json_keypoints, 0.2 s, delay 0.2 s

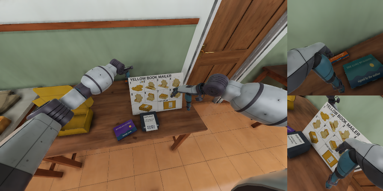R 566 -327 944, 0 0 -100, 91 42 0, 119, tips 21 -14 152, 30 129 154, 6 130 155. L 931 14 890, -2 -21 -98, -100 2 2, 85, tips 21 14 152, 21 -129 153, 9 -54 93. Base. Head -9 47. Camera 186 -12 1460, 67 -10 -73, -15 -99 0
{"right": {"points": [566.8, -326.8, 1063.6, 503.2, -356.0, 943.9, 629.5, -298.0, 943.3], "thumb": [20.9, -13.8, 151.8], "index": [30.1, 129.0, 153.8], "middle": [5.8, 129.7, 154.6]}, "left": {"points": [933.7, 38.7, 1007.0, 878.8, 14.9, 890.5, 983.9, 12.8, 888.8], "thumb": [21.4, 13.8, 151.8], "index": [21.4, -129.3, 152.7], "middle": [8.7, -54.2, 93.0]}, "base": [0.0, 0.0, 0.000], "head": [-0.150, 0.822]}

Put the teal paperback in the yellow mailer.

{"right": {"points": [566.5, -327.3, 1063.4, 503.0, -356.1, 943.5, 629.4, -298.1, 943.2], "thumb": [21.0, -14.0, 152.0], "index": [30.1, 129.6, 153.6], "middle": [5.9, 130.0, 154.6]}, "left": {"points": [952.3, -7.9, 966.4, 897.3, -52.0, 855.9, 1003.0, -54.8, 855.0], "thumb": [21.4, 13.9, 152.0], "index": [21.2, -129.5, 152.8], "middle": [8.7, -54.2, 92.9]}}
